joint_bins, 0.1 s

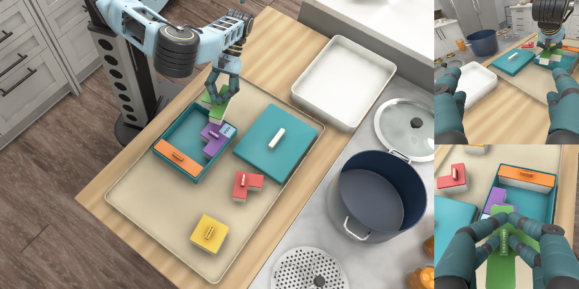R joints 106 35 -123 120 -95 106 83, 371 -262 147, -3 -69 -73, -100 4 0, 0, tips 19 -5 130, 19 8 130, -19 8 131, -19 -16 131. L joints -14 30 7 142 -100 61 -135, 395 100 250, 46 -85 -27, -89 -44 -15, 112, tips 19 66 131, 19 -66 131, -19 -66 131, -19 66 131. Torso joints 707. Base. Camera 556 -869 1065, -13 44 -89, 95 32 2

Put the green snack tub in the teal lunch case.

127 135 128 121 136 129 136 0 128 128 128 128 128 128 128 128 128 128 128 128 128 128 128 128 128 128 128 255 128 128 128 128 128 128 128 128 128 128 128 128 128 128 128 128
